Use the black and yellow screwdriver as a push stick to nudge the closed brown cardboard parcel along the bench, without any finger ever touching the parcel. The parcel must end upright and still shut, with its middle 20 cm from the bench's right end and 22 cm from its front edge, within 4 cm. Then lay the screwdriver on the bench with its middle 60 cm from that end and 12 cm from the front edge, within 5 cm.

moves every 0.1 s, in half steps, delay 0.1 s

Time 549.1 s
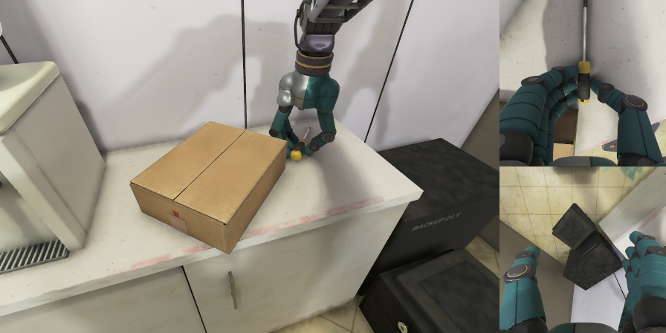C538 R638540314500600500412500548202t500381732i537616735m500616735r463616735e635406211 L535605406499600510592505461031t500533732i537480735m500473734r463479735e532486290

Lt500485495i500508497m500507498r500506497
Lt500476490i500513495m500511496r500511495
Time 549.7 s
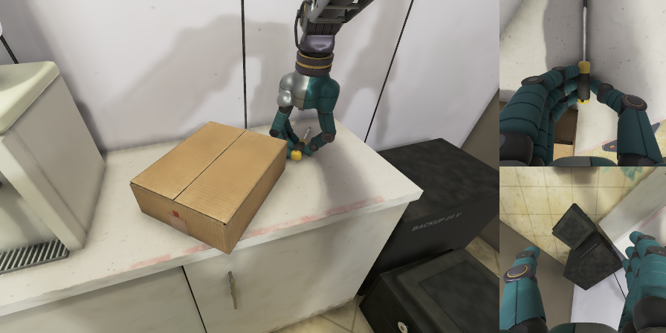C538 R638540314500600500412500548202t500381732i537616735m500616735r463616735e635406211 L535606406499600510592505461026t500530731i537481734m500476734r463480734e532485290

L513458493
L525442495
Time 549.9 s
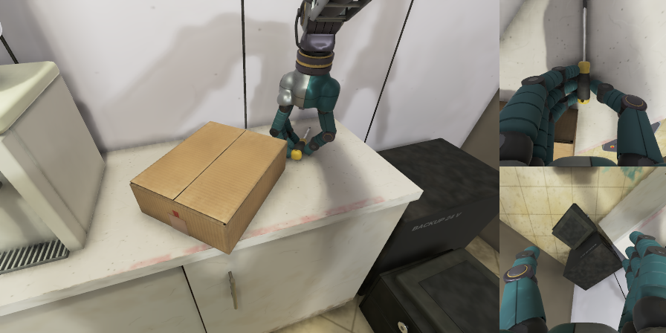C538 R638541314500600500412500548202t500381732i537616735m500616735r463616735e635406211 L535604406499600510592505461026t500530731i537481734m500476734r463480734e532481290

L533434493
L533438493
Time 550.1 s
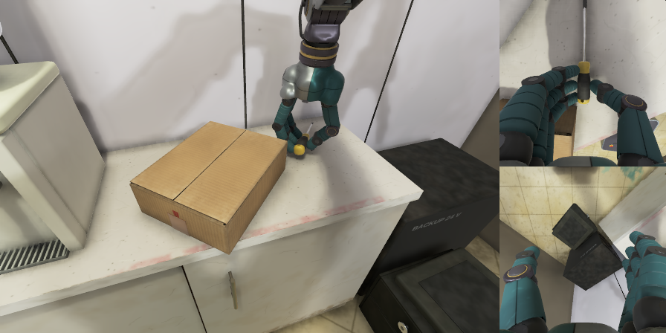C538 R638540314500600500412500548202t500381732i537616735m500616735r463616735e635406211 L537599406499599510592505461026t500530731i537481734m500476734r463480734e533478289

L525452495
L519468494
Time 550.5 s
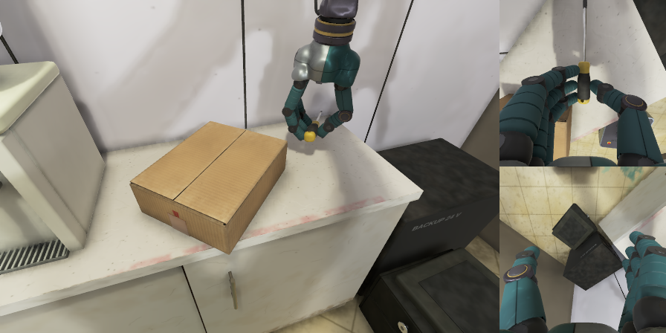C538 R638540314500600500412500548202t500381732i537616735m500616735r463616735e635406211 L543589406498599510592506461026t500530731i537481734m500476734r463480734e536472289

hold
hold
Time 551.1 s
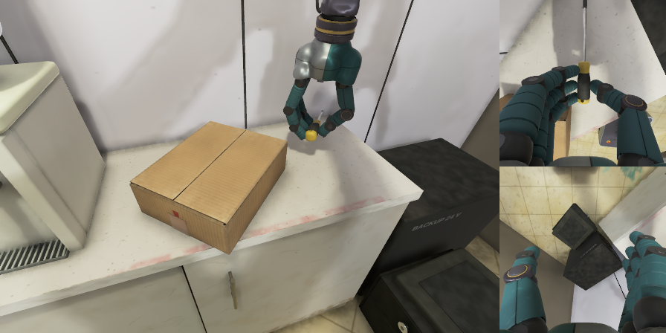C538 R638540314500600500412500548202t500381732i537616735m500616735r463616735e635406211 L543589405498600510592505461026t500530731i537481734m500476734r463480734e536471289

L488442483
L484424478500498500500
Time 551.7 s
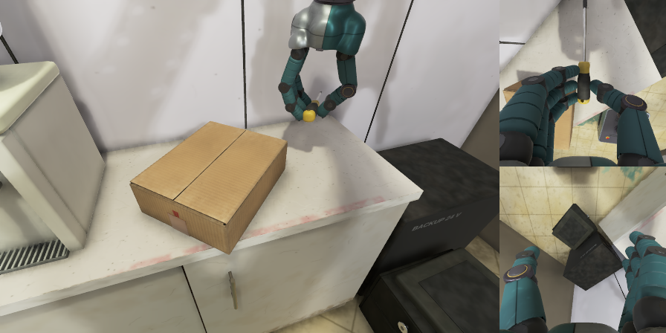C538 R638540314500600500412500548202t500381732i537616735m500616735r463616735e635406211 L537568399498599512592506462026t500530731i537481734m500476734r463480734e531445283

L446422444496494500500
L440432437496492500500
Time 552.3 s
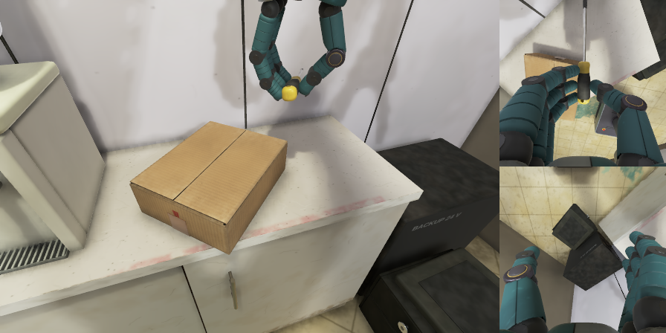C538 R638540314500600499412500548202t500381732i537616735m500616735r463616735e635407211 L519547380498599512595506471026t500530731i537481734m500476734r463480734e520414267

L424480423496488502500
L426490424496488500500
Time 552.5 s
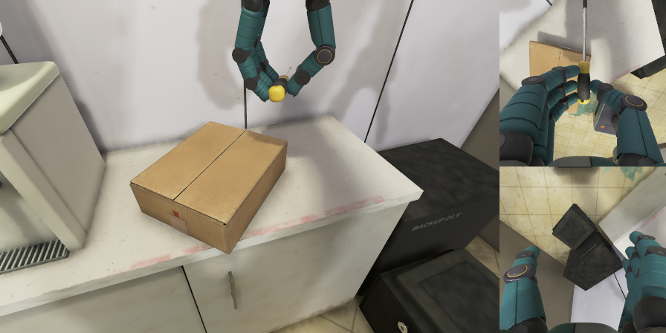C538 R638540314500600499412500548202t500381732i537616735m500616735r463616735e635407212 L509544370497599512597506476026t500530731i537481734m500476734r463480734e514405258

L424498423496486500500
L424504423494486501500
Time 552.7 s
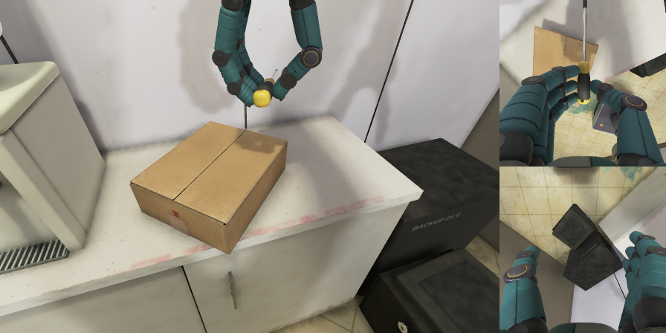C538 R638540314500600499412500548202t500381732i537616735m500616735r463616735e635407212 L500544362497599512598505481026t500530731i537481734m500476734r463480734e510400254

L428508424494486503500
L428514426494486503500
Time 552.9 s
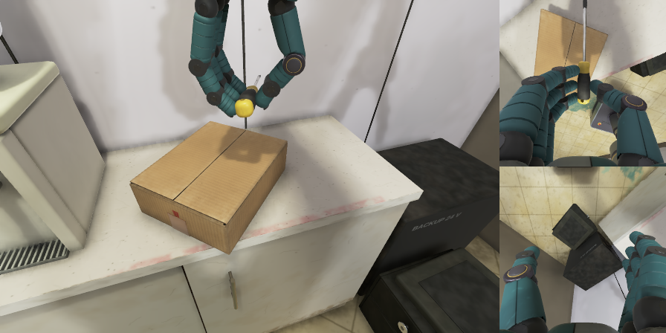C538 R638540314500600500412500548202t500381732i537616735m500616735r463616735e635407212 L492545354496599511599505486026t500530731i537481734m500476734r463480734e507397250

L430518426493486505500
L428522426493486507500
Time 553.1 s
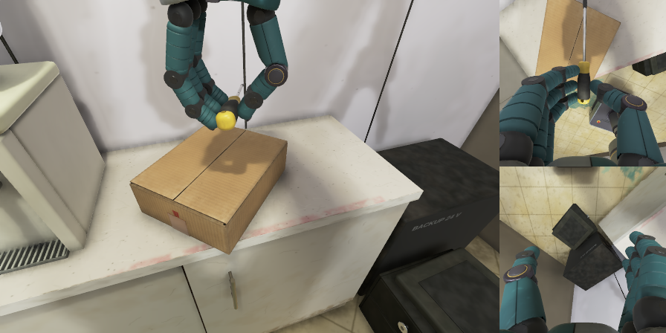C538 R638540314500600500412500548202t500381732i537616735m500616735r463616735e635407212 L484548346495599509599506491026t500530731i537481734m500476734r463480734e505395247

L432522426491488507500
L432524426491488507500e484506502
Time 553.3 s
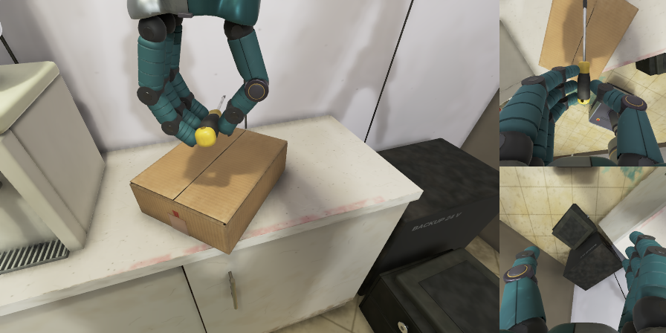C538 R638540314500600500412500548202t500381732i537616735m500616735r463616735e635407212 L476551338492599506600508496026t500530731i537481734m500476734r463480734e503395246

L431526428491488507500
L431528428491490507500
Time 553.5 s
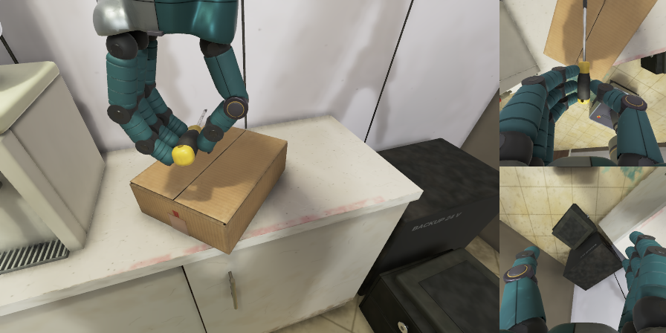C538 R638540314500600500412500548202t500381732i537616735m500616735r463616735e635407212 L470553332490599504600510499026t500530731i537481734m500476734r463480734e502394245

L431528428491490507500
L433528428493490507500
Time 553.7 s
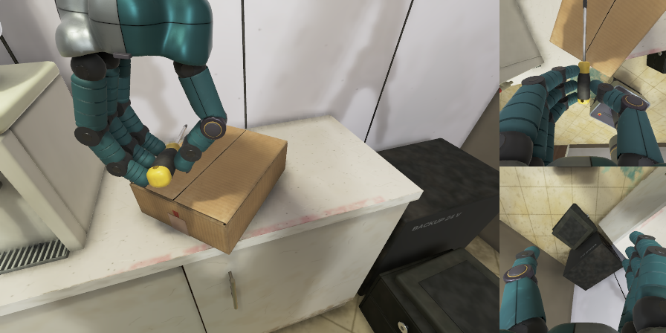C538 R638540314500600500412500548202t500381732i537616735m500616735r463616735e635407211 L461558322487599500599513503026t500530731i537481734m500476734r463480734e499395245

L433528430493492505500t500476491i500515495m500512496
L440526437493494505500
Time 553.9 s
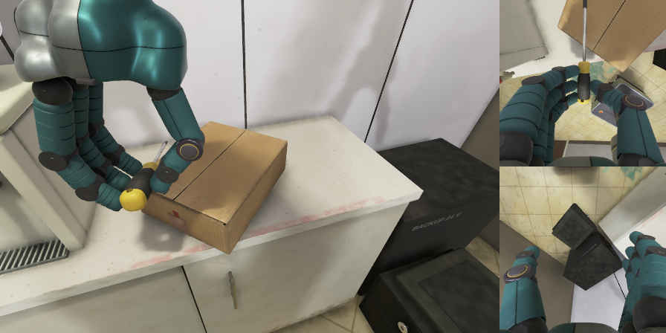C538 R638540314500600500412500548202t500381732i537616735m500616735r463616735e635407211 L455560316486599498599514506026t500530731i537481734m500476734r463480734e498395245

L449520446496494504500
L464514460
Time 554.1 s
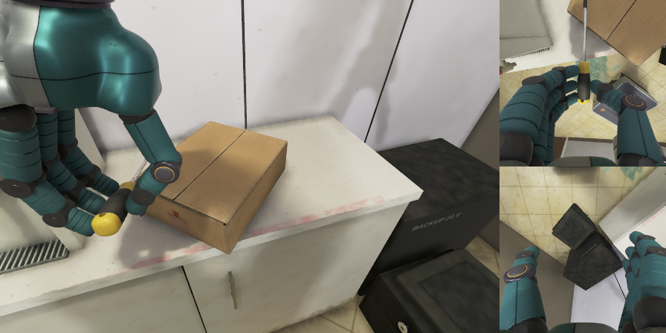C538 R638540314500600500412500548202t500381732i537616735m500616735r463616735e635407211 L447565308484599494598516509026t500530731i537482735m500476734r463480734e496397245

L473506471498498502500
L486502482
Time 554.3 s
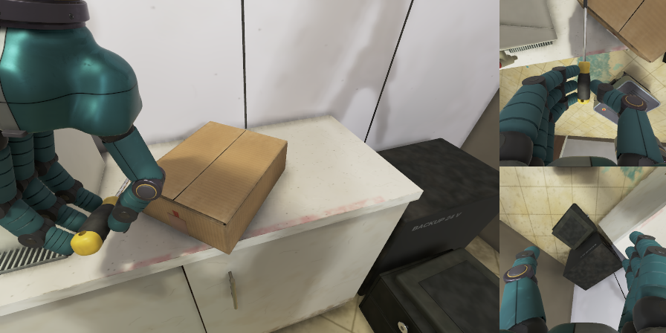C538 R638540314500600500412500548202t500381732i537616735m500616735r463616735e635407211 L443567304484599494598516510026t500530731i537482735m500476734r463480734e494397245

L495498491
hold
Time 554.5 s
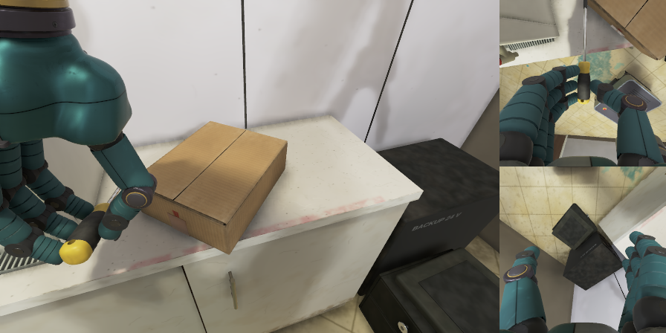C538 R638540314500600500412500548202t500381732i537616735m500616735r463616735e635407211 L441567303484598493598516510026t500530731i537482735m500476734r463480734e494397245

L502494498500500502500
hold
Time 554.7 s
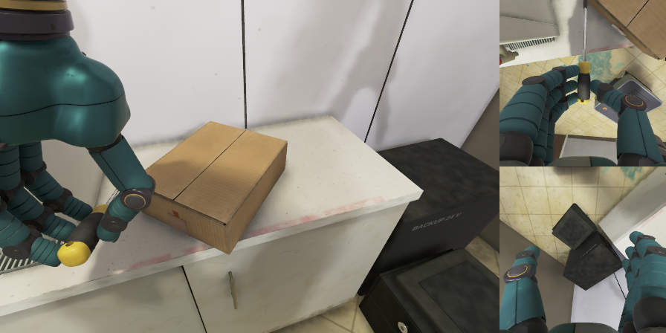C538 R638540314500600500412500548202t500381732i537616735m500616735r463616735e635407211 L441567303484598493598517510026t500530731i537482735m500476734r463480734e494397246

L500496496
L500504496
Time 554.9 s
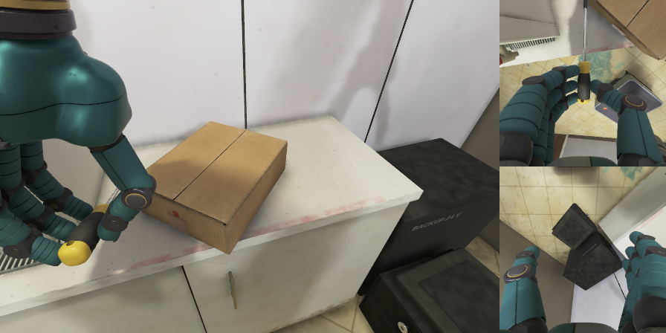C538 R638540314500600500412500548202t500381732i537616735m500616735r463616735e635407211 L441567303483598493598517510026t500530731i537482735m500476734r463480734e494397246

L500514496
L502530498
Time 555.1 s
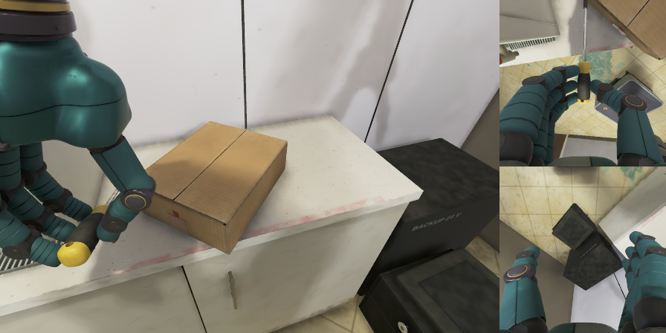C538 R638540314500600500412500548202t500381732i537616735m500616735r463616735e635407211 L441568302483598493598517510026t500530731i537482735m500476734r463480734e494397246

L502546498
L500554498
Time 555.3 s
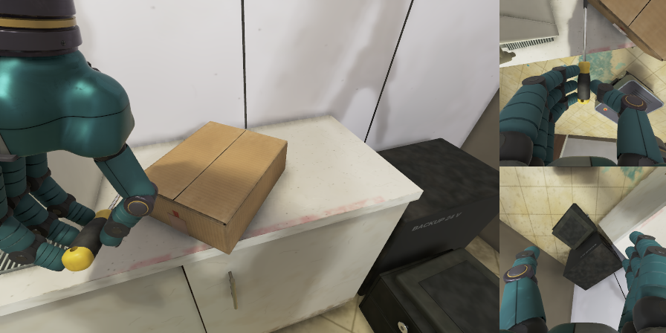C538 R638540314500600500412500548202t500381732i537616735m500616735r463616735e635407211 L442573303483598492598517510026t500530731i537482735m500476734r463480734e494402250

L500556498
L502550500
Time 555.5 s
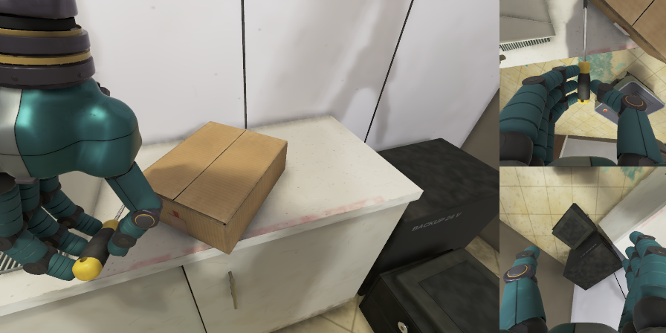C538 R638541314500600500412500548202t500381732i537616735m500616735r463616735e635407211 L441578303483598492598517510026t500530731i537482735m500476734r463480734e494404252

L507540507504498500500
L511524513
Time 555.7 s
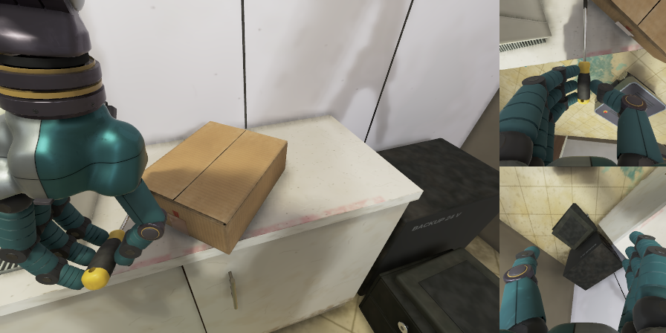C538 R638540314500600500412500548202t500381732i537616735m500616735r463616735e635407211 L442586303484598492598517510026t500530731i537482735m500476734r463480734e494409258

L516506520502502500500
L523496531502506500500
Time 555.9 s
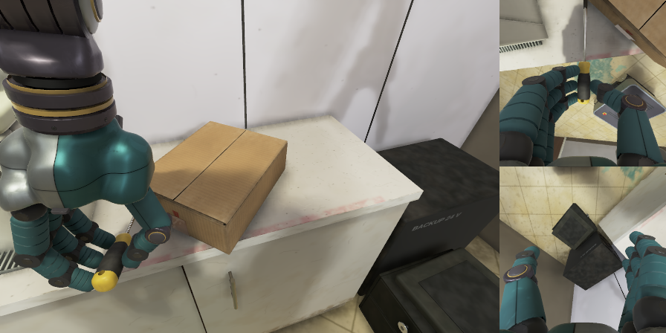C538 R638540314500600500412500548202t500381732i537616735m500616735r463616735e635407211 L443588305483598492598517511026t500530731i537481735m500476734r463480734e495411259

L528494541502508500500e510516515
L531496548500510500500e512518517
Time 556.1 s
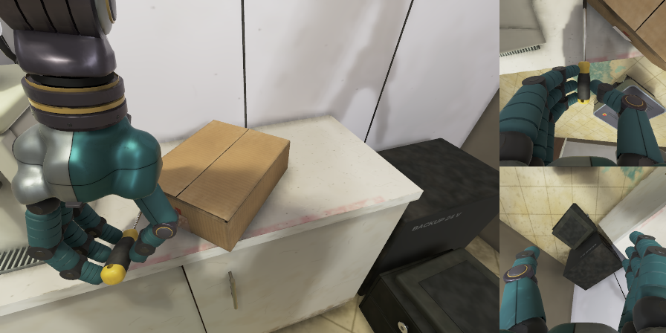C538 R638540314500600500412500548202t500381732i537616735m500616735r463616735e635407211 L445588308483598493598517509026t500530731i537481735m500476734r463480734e495411260

L531496548500512500500
L529496549502514500500
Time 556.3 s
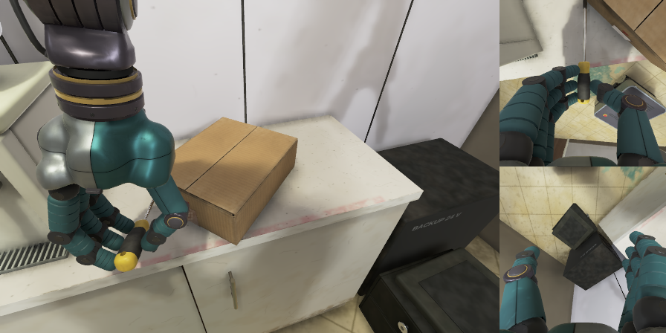C538 R638540314500600500412500548202t500381732i537616735m500616735r463616735e635407211 L448588313483598493598517506026t500530731i537481735m500476734r463480734e497413261

L529496549504514500500i500515493r500511496
L529496547502514500500
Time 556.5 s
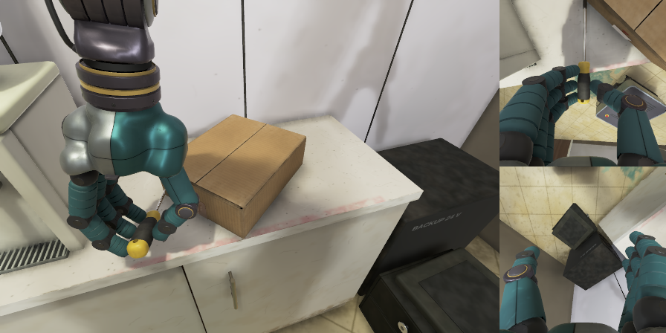C538 R638540314500600500412500548202t500381732i537616735m500616735r463616735e635407211 L452588321483598494598517499026t500530731i537481735m500476734r463480734e499415264

L527494547502514500500
L522494543502512500500
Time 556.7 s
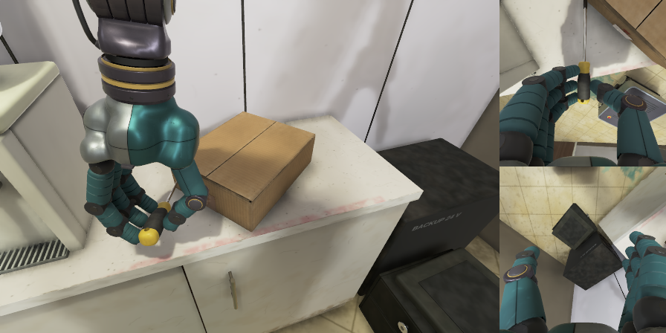C538 R638540314500600500412500548202t500381732i537616735m500616735r463616735e635407211 L455588326482598495598517494026t500530731i537482734m500476734r463480734e501417266

L517496532502510500500
L512494521504508500500
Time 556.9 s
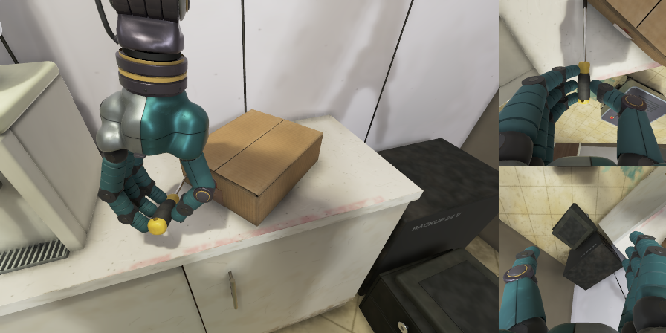C538 R638540314500600500412500548202t500381732i537616735m500616735r463616735e635407211 L457588331482598495598518490026t500530731i537482734m500476734r463480734e502419267

hold
hold
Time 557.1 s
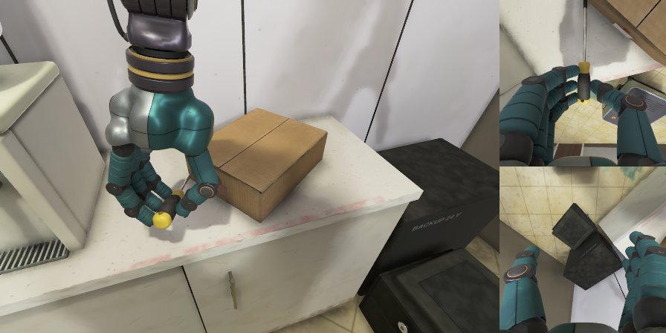C538 R638540314500600500412500548202t500381732i537616735m500616735r463616735e635407211 L458588333482598497598518488026t500530731i537482734m500476734r463480734e503419267

L500496496
hold
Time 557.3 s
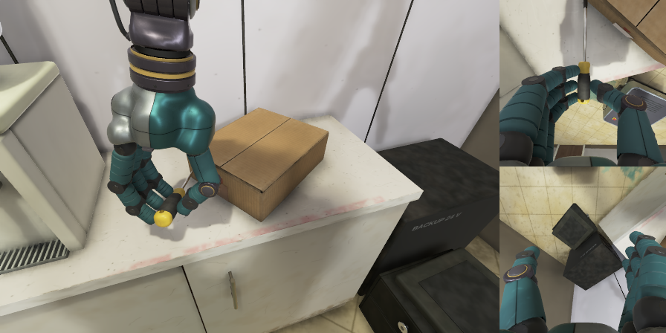C538 R638540314500600500412500548202t500381732i537616735m500616735r463616735e635407211 L458588333482598497598518488026t500530731i537482734m500476734r463480734e502418267

L506494503500502498500
L513492511498506498500
